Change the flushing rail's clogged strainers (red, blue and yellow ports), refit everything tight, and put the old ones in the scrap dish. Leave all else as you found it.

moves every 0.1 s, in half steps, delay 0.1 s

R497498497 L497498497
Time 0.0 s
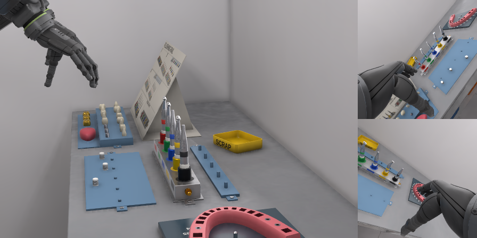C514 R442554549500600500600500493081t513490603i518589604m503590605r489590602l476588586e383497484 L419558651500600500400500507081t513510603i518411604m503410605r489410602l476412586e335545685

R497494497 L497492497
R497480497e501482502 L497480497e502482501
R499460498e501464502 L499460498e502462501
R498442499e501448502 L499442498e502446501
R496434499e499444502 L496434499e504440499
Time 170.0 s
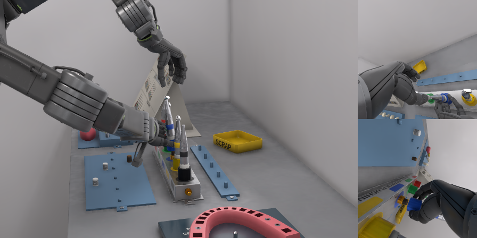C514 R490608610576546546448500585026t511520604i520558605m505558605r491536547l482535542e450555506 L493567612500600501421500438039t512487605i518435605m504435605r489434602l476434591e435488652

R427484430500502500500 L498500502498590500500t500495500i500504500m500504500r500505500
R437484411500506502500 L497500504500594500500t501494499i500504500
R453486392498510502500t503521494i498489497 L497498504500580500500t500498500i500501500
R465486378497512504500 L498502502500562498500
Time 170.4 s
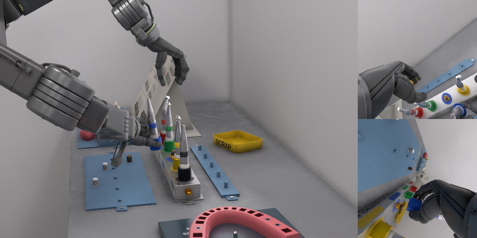C514 R480605600576546545449500586026t511520604i520558605m505558605r491536547l482535542e445551495 L493567612500600500402500478029t512481605i518440605m503440605r489440602l476438591e433493666

R475488371497514504500 L496522499498536498500t500501500
R481488370497516504500 L496550499498518500500
R482488375497516504500 L498584502e523544496
R484488385497514504500 L500608502
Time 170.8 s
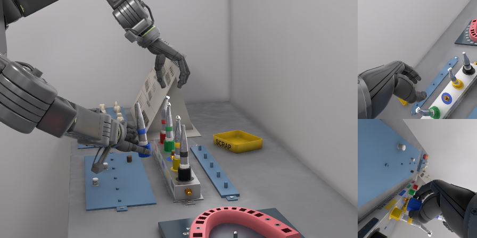C514 R475603580579548539456500590026t512520604i520558605m505558605r491536547l482535542e431547479 L493570612500600500400500506028t513481605i518440606m503440605r489440602l476438591e432497673

R487490406497512504500 L497624504
R489494429 L498630502
R493496458 L496628501
R496498479 L497620504e523604494
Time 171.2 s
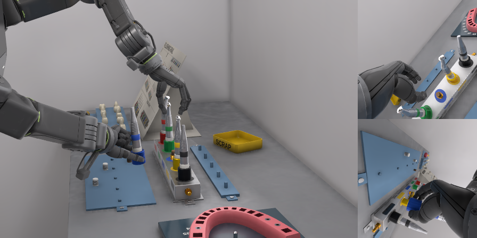C514 R473601563580550533462500593026t512520604i520558605m505558605r491536547l482535542e416543469 L493589612500600500400500506028t513481604i518440606m503440605r489440602l476438591e437507671

L495600503e514592499
L495580503t500497500i500503500m500503500r500502500l500503500e509570498
L496562501t500495499i500503499m500502499
L498548502t500498500i500502500m500502500
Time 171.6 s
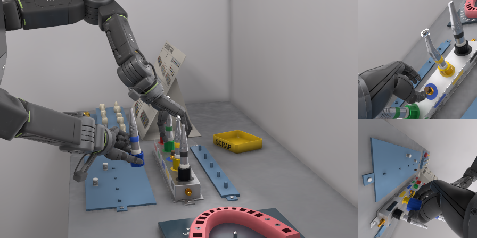C514 R472601560580550532463500593026t512520604i520558605m505558605r491536547l482535542e413543468 L493607612500600500400500506027t513481604i518441606m503440605r489441602l476439591e440522671

L498530500t500494499i500504499m500502499
Lt500501500i500500501m500501500
L498504502i500499500
hold
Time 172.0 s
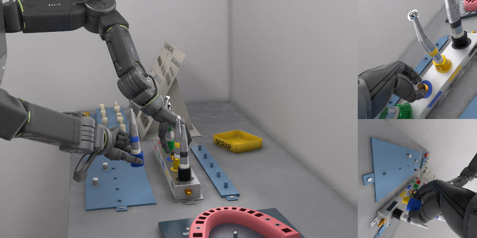C514 R472601560580550532463500593026t512520604i520558605m505558605r491536547l482535542e413543468 L493613611500600500400500506019t513476604i518445605m503443605r489442602l476441591e441527670

hold
hold
Rm500490497
hold
R495498503500502500500
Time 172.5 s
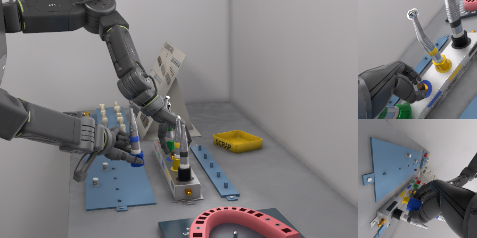C514 R472601560580550532463500593026t512520604i520558605m505558605r491536547l482535542e413543468 L493613612500600500400500506023t513479604i518443605m503443605r489442602l476441591e441527670

hold
hold
hold
hold
Lt500496500i500504500m500504500r500505500l501505500
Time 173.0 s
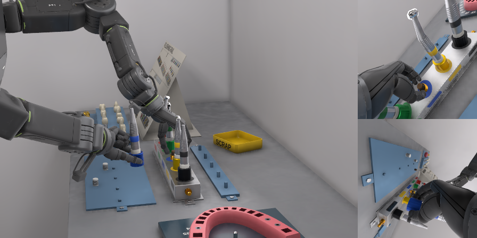C514 R472601560580550532463500593026t512520604i520558605m505558605r491536547l482535542e413543468 L493613612500600500400500506023t513479604i518443605m503443605r489442602l476441591e441527670

hold
Li500504500m500504500r500505500l500505500
Lt500497500i500505500m500504500r500505500l500505500
Lt500497500m500504500r500505500l500504500
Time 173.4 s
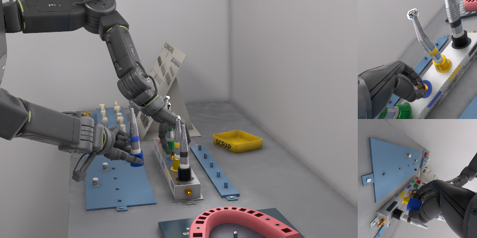C514 R472601560580550532463500593026t512520604i520558605m505558605r491536547l482535542e413543468 L493613612500600500400500506015t513475604i518447605m503447605r489447602l477446591e441527670

Li500505500m500504500r500505500l500505500
Lt500497500i500505500m500505500r500506500l500505500
Lt500501500i500502500m500505500r500506500
Li500499500m500505500r500505500l500505500
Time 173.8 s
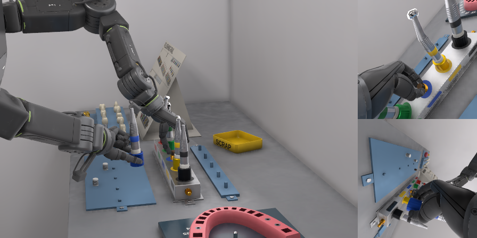C514 R472601560580550532463500593026t512520604i520558605m505558605r491536547l482535542e413543468 L493613612500600500400500506009t513473604i518451606m503452605r489454602l477452592e441527670

Lt500497499i500503499m500500499
Lt501491498i500505498m500500499
Lt500493499i500505499m500499499
L496490501m500501500
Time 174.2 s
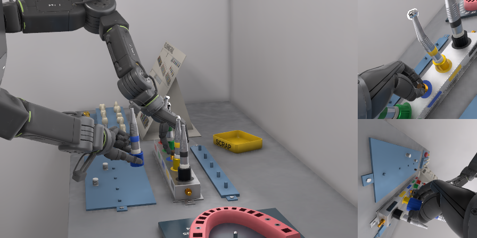C514 R472601560580550532463500593026t512520604i520558605m505558605r491536547l482535542e413543468 L493613612500600500400500506008t513473604i518452605m503452605r489458602l477456592e441527670

L496476501m500502499
L489466502
L476464500t501494498
L448472497
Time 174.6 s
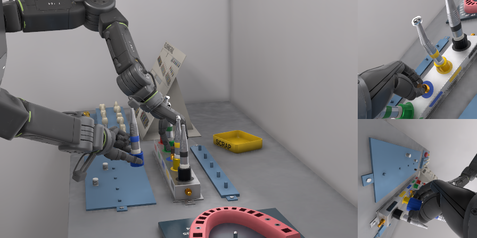C514 R472601560580550532463500593026t512520604i520558605m505558605r491536547l482535542e413543468 L492610612500600500400500506008t512473605i518452606m503452605r489458602l477456592e441525670

L416484493e493486515
L393500497i499505498
L379518506502500500500t501493498
L388536522t501492498i499506498
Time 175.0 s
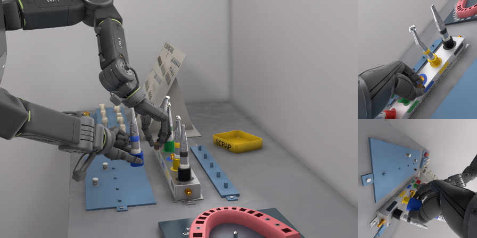C514 R472601560580550532463500593026t512520604i520558605m505558605r491536547l482535542e413543468 L480608611500600500400500506008t512472604i518452606m503452605r489458602l477456592e439523674

L411550532
L439556534e479556537
L463554526e480560529
L479550516e487552516
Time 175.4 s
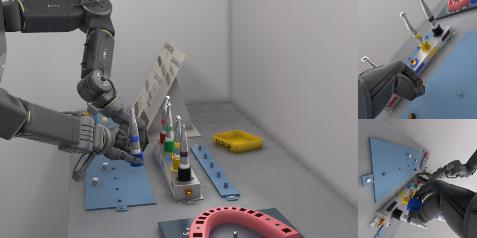C514 R472601560580550532463500593026t512520604i520558605m505558605r491536547l482535542e413543468 L466616615500600501400500506007t512472604i518452606m503452605r489458602l477456592e436529680

L488544510e493540505
L493536505e498528498
Le498518500
L498510502
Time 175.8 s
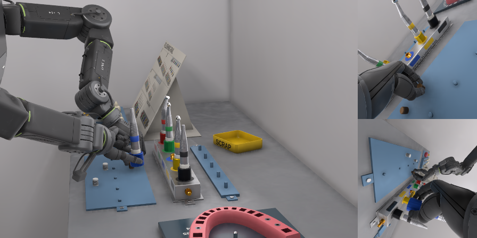C514 R472601560580550532463500593026t512520604i520558605m505558605r491536547l482535542e413543468 L464623617500600501400500506007t512472604i518452606m503452605r489458602l477456592e435536681

hold
hold
hold
hold
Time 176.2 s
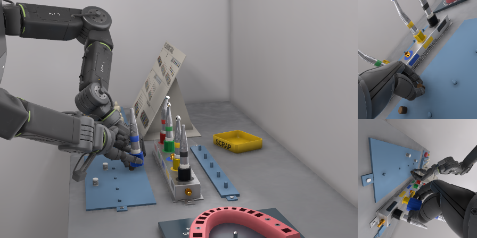C514 R472601560580550532463500593026t512520604i520558605m505558605r491536547l482535542e413543468 L464623617500600501400500506007t512472604i518452606m503452605r489458602l477456592e434538681

Lt501496499i500503499m500501500
Lt501500500i500501500m500501500
Lt500501500i500499500m500499500r500499500l500499500
Lt500502500i500498500m500498500r500498500l500498500
Lt500502500i500497500m500497500r500497500l500497500
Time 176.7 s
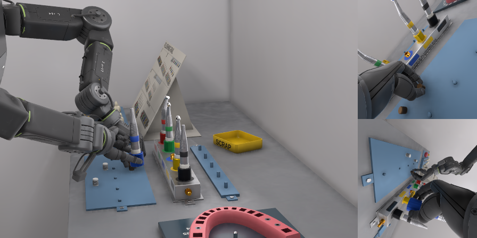C514 R472601560580550532463500593026t512520604i520558605m505558605r491536547l482535542e413543468 L464623617500600501400500506009t513473604i518451606m503452605r489458602l477456592e434538681

Lt500503500i500497500m500496500r500496500l500496500
Lt500505500i500492500m500493500r500490500l500491500
Lt500503500i500494500l500488500
Lm500495500r500491500
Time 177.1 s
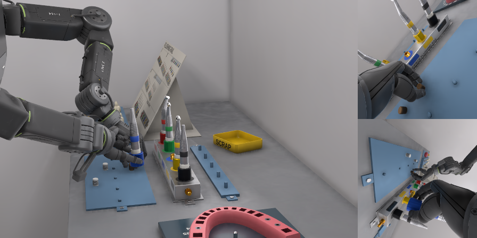C514 R472601560580550532463500593026t512520604i520558605m505558605r491536547l482535542e413543468 L464623617500600501400500506017t513477604i518447606m503448605r489453602l477451592e434538681

Lr500494500l500494500
hold
Li500500499
L498486502t500503500i500498499m500498500r500497500l500497500
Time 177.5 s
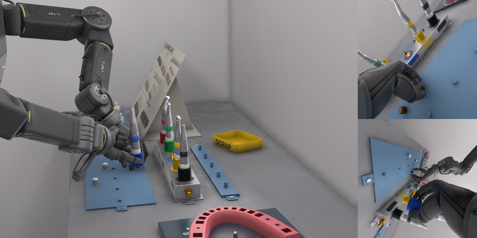C514 R472601560580550532463500593026t512520604i520558605m505558605r491536547l482535542e413543468 L464623617500600501400500506023t513478604i518443606m503443605r489443602l477441592e434538681

L498464502e501470506
L496444501498504500500e498456510
L494434501500508500500t500501500
L489444502500520500500
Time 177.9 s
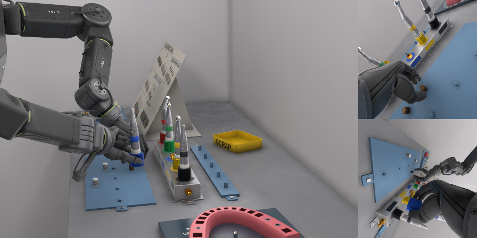C514 R472601560580550532463500593026t512520604i520558605m505558605r491536547l482535542e413543468 L464619617500600500400500506027t513481604i518441605m503441605r489440602l477439592e434534682

L485464503500530500500e477480534
L481484505500540500500e472494540
L479496504500544500500e470504541
L477500504500548500500e468508541
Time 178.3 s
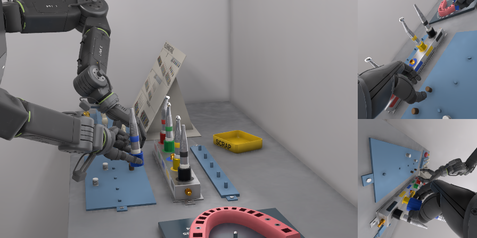C514 R472601560580550532463500593026t512520604i520558605m505558605r491536547l482535542e413543468 L462612617500600501402500520027t512481604i518441605m503441605r489440602l477439592e432529687

L477502504498548500500
L477502504498548500500
L477500504498548500500e475496528
L477500504500548500500e477496524
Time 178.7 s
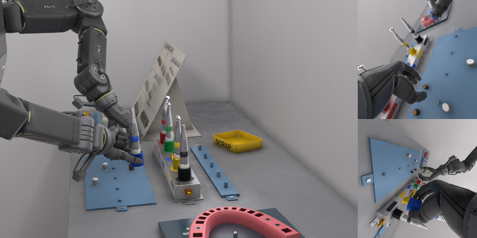C514 R472601560580550532463500593026t512520604i520558605m505558605r491536547l482535542e413543468 L459612618500600500411500546027t512481604i518441605m503441605r489440602l477439592e427530693

L477500504500548500500e478500522
L477500504500548500500e483494517
L477500504500548500500e488490512
L477502504500548500500e495482505
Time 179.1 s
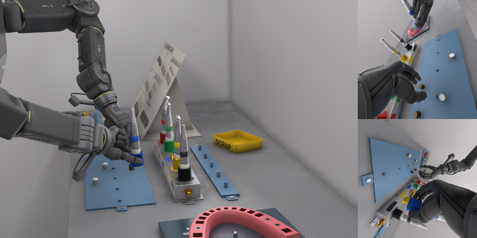C514 R472601560580550532463500593026t512520604i520558605m505558605r491536547l482535542e413543468 L456613618500600501427500568027t512481604i518441605m503441605r489440602l477439592e423529697

L477500502500548500500e500474500
L477500502500546502500e507466493
L477500502500546500500e518456479
L477500502500548500500e529442465
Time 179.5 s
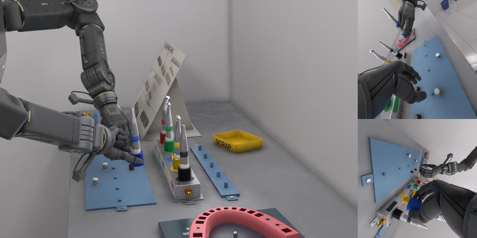C514 R472601560580550532463500593026t512520604i520558605m505558605r491536547l482535542e413543468 L452613619500600501448500585027t512481604i518441605m503441605r489440602l477439592e423526697

L477500502498548500500e538428448
L479500504500544502500e536432448
L485500505500536500500e523456462
L489500504500530498500e503496492
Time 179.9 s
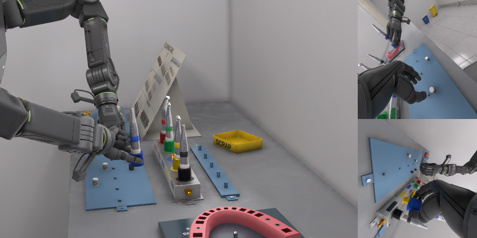C514 R472601560580550532463500593026t512520604i520558605m505558605r491536547l482535542e413543468 L449613619500600500472500596028t512481604i518441605m503441605r489440602l477439592e427517691

L489500502500526498500e488524520
R496498501 L486500501500524500500e480542531
L484498499500520502500
hold
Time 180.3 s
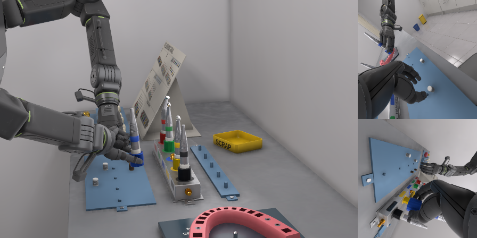C514 R472601560580550532463500593026t512520604i520558605m505558605r491536547l482535542e413543468 L447613619501600500487500599028t512481604i518441605m503441605r489440602l477439592e427517692

hold
hold
hold
hold
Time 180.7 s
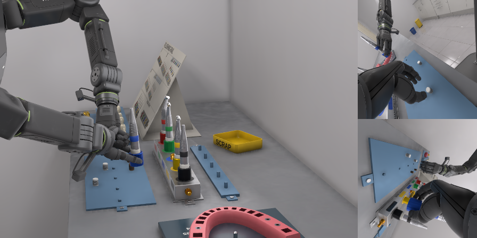C514 R472601560580550532463500593026t512520604i520558605m505558605r491536547l482535542e413543468 L446613619500600500493500600028t512481604i518441605m503441605r489440602l477439592e425520694

L498514502e500522502
Rt503521494m500489496 L496530501e497542508
L496540499e497554508
L498542502t500498500i500502500m500502500r500502500l500502500e492556509
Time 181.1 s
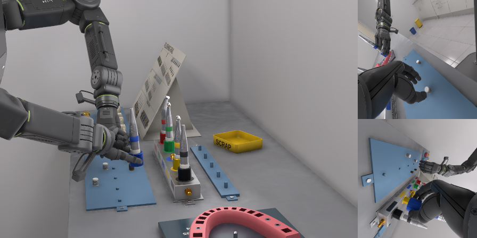C514 R472601560580550532463500593026t513520604i520558605m506558605r491536547l482535542e413543468 L446616619500600500493500600028t512481604i518441605m503441605r489440602l477439592e425523694

L498538500t500496500i500501500m500501500e495550503
L498534502t501492499i500503500m500502500e496544501
L496524501t500499500i500499500m501500500
Lt500496499i500502500m500502500
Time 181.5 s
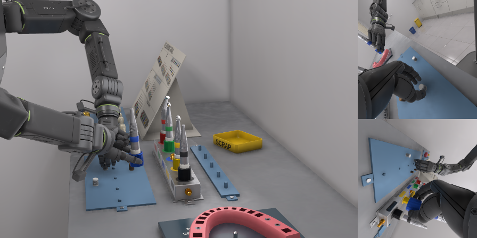C514 R472601560580550532463500593026t513519604i520558605m506557605r491536547l482535542e413543468 L446622619500600500493500600021t513476604i518443605m503442605r489442602l476440592e425531695

Lt500503500i500500501m500501500
Lt500499500i500501500m500502500r500503500l500503500
Lt500498501i500505500m500505500r500505500l500505500
Li500506500r500506500l500505500
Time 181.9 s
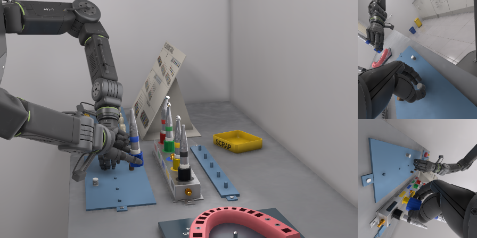C514 R472601560580550532463500593026t513519604i520558605m506557605r491536547l482535542e413543468 L446623619500600500493500600020t513476604i518443605m503444605r489444602l476442592e424533696

Lt500497500m500505500r500506500l501505500
Lt500495500i500505500m500505500r500506500l501505500
Li500506500m500505500r500506500l500505500
Lt500496500i500506500m500505500r500506500l500505500
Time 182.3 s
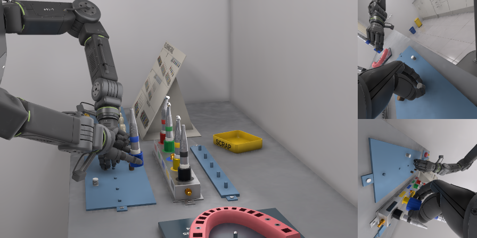C514 R472601560580550532463500593026t513519604i520558605m506557605r491536547l482535542e413543468 L446623619500600500493500600010t513472605i518449606m503450605r489451602l477448592e424533696

Lt500501500i500501500m500505500r500506500l500505500
Lt500495499i499503499m500501500l500506500
Rt501522494 Lt501489497i499505498m500500499
L498498500
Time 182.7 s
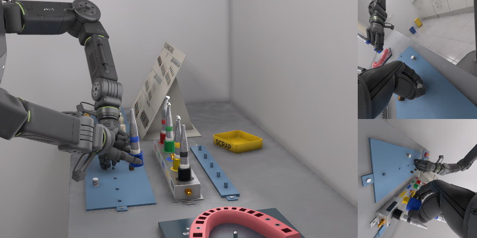C514 R472601560580550532463500593026t513519604i520558605m506557605r491536547l482535542e413543468 L446623619500600500493500600008t513473605i518451606m503453606r489457603l477455592e424533696

L498484500t501491497e490502510
L498470500i500506498m500503499e483502517
L498460500e475504524
L498460502e476506522
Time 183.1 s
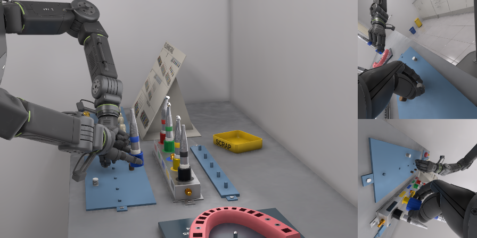C514 R472601560580550532463500593026t513520604i520558605m506557605r491536547l482535542e413543468 L446621619500600500493500600007t513471604i518451606m503452606r489458602l477457592e423533697

L496472501e481508517
hold
L498494500
L498498500
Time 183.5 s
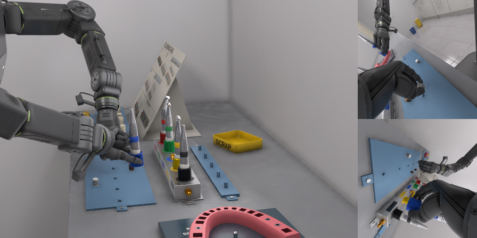C514 R472601560580550532463500593026t513520604i520558605m506557605r491536547l482535542e413543468 L446616619500600500492500600007t513471604i518451606m503452606r489458602l477457592e420534700

Li499507498
Lt501491498
L505490497500498500500
L516474493500494500500
L526466489500484500500t501491497m501503498
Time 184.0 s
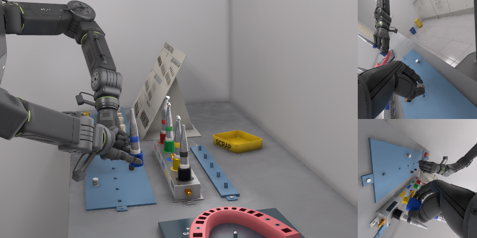C514 R472601560580550532463500593026t513520604i520558605m506557605r491536547l482535542e413543468 L446616619500600500492500600007t513471605i518451606m503452606r489458602l477457592e420534700

L528472489500470500500
L528482491500460498500t501490497i500507497
L526490493498454498500
L526492493498452498500
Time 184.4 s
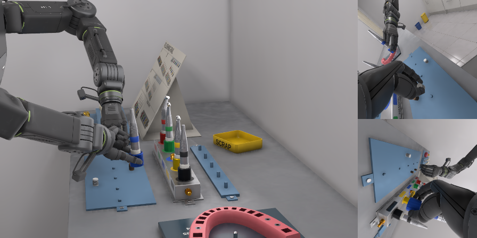C514 R472601560580550532463500593026t513520604i520558605m506557605r491536547l482535542e413543468 L451612617500600501479499598007t513471605i518451606m503452605r489458602l477457592e421531699

Rt500522493i498490498 L524494492498450500500
L524492492500448500500
L526494491500448500500
L526492491500448498500
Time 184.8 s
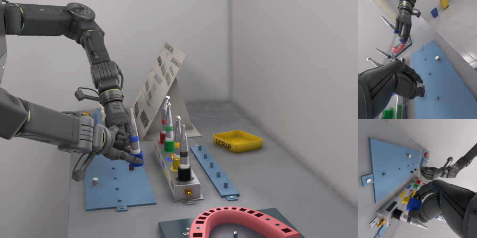C514 R472601560580550532463500593026t512520604i519558606m506558605r491536547l482535542e413543468 L455611616500600500454500589007t513471605i518451606m504452605r489458602l477457592e420536700

L526494491500450498500
L524494492498450498500
L526494493498450500500e509528483
L526492493498450500500
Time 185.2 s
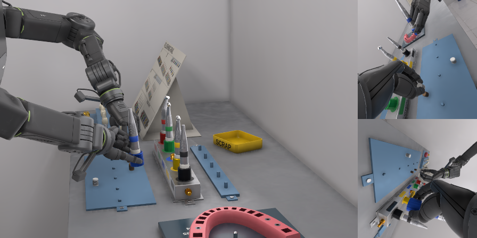C514 R472601560580550532463500593026t512520604i519558606m506558605r491536547l482535542e413543468 L460610614500600501431500572007t513471605i518451606m504452605r489458602l477457592e419543699

L526492493500450500500
L524494490500450498500
L524494492500450498500
L524492490500450498500
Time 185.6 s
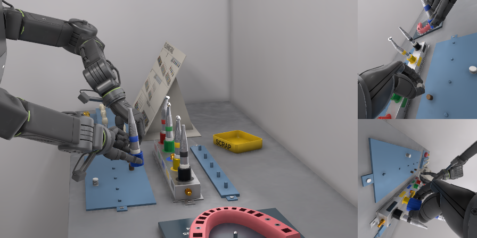C514 R472601560580550532463500593026t512520604i519558606m506558605r491536547l482535542e413543468 L464609613500600500413500550007t513471605i518451606m504452605r489458602l477457592e421547695

L526494493500450500500
L534492492500452500500e530516459
L546494494500454500500e537502454
L570492497500462498500e545478453
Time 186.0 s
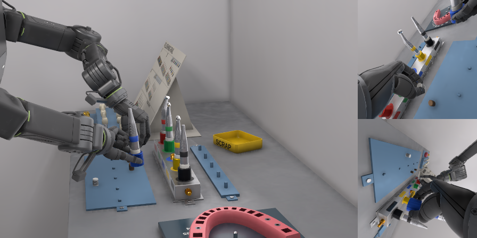C514 R472601560580550532463500593026t512520604i519558606m506558605r491536547l482535542e413543468 L469608611500600500403500523007t513471605i518451606m504452605r489458602l477457592e425551689

L597494502502474498500e545470453
L607494505e538472458
L598498508
L572506507
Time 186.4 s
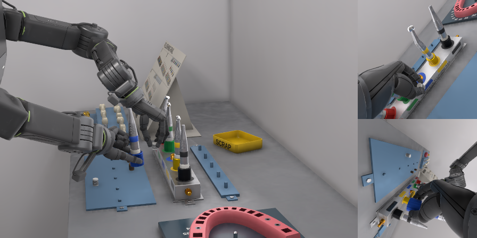C514 R472601560580550532463500593026t512520604i519558606m506558605r491536547l482535542e413543468 L483607611500600501400500506007t513471605i518451606m504452605r489458602l477457592e432548682

Rt502522493 L544520506
L520524504
hold
hold
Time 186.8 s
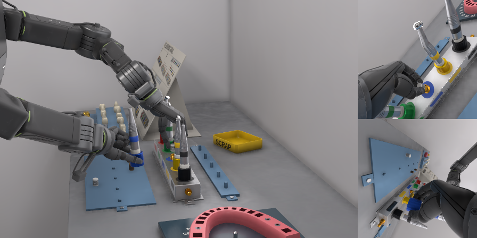C514 R472601560580550532463500593026t512520604i519558606m506558606r491536547l482535542e413543468 L493610611500600501400500506007t513471605i518451606m504452605r489458602l477457592e434548678

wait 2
L498500502
hold
L498502502t502490497
L498502502
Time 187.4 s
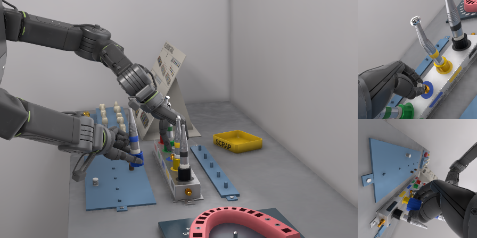C514 R472601560580550532463500593026t512520604i519558606m506558606r491536547l482535542e413543468 L493611611500600501400500506007t513471605i518451606m504452605r489458602l477457592e434549678

L498504502
L498504502
L498504502
L498504502
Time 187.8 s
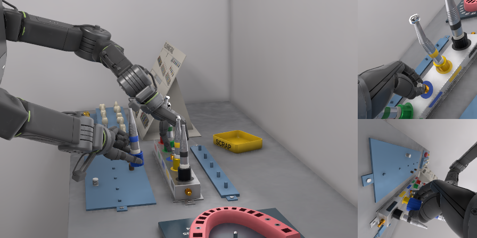C514 R472601560580550532463500593026t512520604i519558606m506558606r491536547l482535542e413543468 L493612611500600501400500506007t513471605i518451606m504452605r489458602l477457592e434549678

hold
hold
hold
L498500502
L498502502
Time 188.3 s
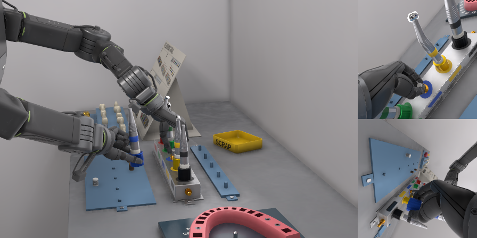C514 R472601560580550532463500593026t512520604i519558606m506558606r491536547l482535542e413543468 L493612611500600501400500506007t513471605i518451606m504452605r489458602l477457592e434550678

L498504502
L498504502t501492498i499505499m500502500
Lt500497500i500502500m500501500
Lt500501500i500499500m500499500r500499500l500499500
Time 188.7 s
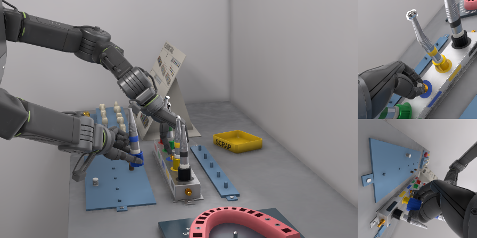C514 R472601560580550532463500593026t512520604i519558606m506558606r491536547l482535542e413543468 L493613611500600501400500506007t513471605i518451606m503452606r489458602l477457592e434550677

Lt500501500r500498500l500498500
Lt500502499i500498499m500498499r500497500l500497500
Lt500502500i500497500m500497500r500497500l500497500
Rt503521493i499490497m499489495 Lt500506500i500494500m500494500r500493500l499493500
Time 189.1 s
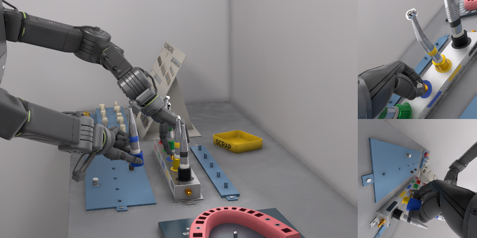C514 R472601560580550532463500593026t512520604i519558606m506558606r491536547l482535542e413543468 L493613611500600501400500506011t513473605i518449606m503450605r489456602l477454592e434550677

Li500494500m500493500r500488500l501491500
Ll500490500
Lm500497500r500492500l501492500
Li499499500l500495500
